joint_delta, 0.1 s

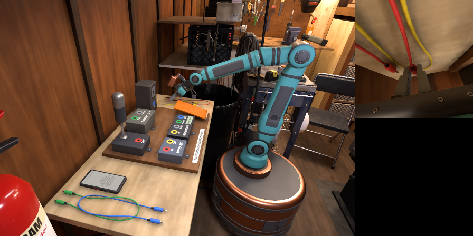R joints -21 -12 127 7 20 -10, 614 223 30, 65 30 -70, -42 91 0, 13. Camera -137 1185 596, 51 -70 -51, -80 -60 2

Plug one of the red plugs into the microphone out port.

R464486451463603477487
